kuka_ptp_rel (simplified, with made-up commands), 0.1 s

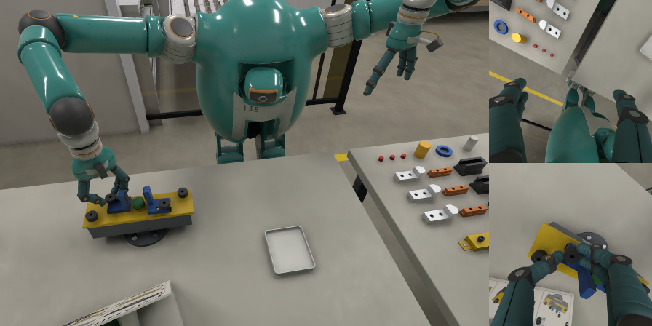R joints 72 100 -66 107 -79 79 82, 397 -446 964, 0 0 -100, -55 84 0, 20, tips 0 -18 145, 12 17 146, -12 19 146. L joints 109 95 -61 128 -55 102 -2, 300 270 1152, 1 0 -100, 42 -91 1, 126, tips 0 75 145, 12 -74 147, -12 -74 147. Torso joints 473. Base. Camera 918 -227 1548, -70 15 -70, 19 98 2

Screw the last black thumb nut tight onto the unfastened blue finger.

R: PTP_REL {A1 -0.11, A2 -0.13, A3 0.20, A4 -0.18, A5 0.10, A6 0.29, A7 -3.72}
R: GRIP(26.7)
R: SET_thumb({thumb_x 0.0, thumb_y -2.3, thumb_z 0.1})
R: SET_index({index_x 0.0, index_y 1.6, index_z 0.1})
R: SET_middle({middle_x 0.0, middle_y 1.3, middle_z 0.0})
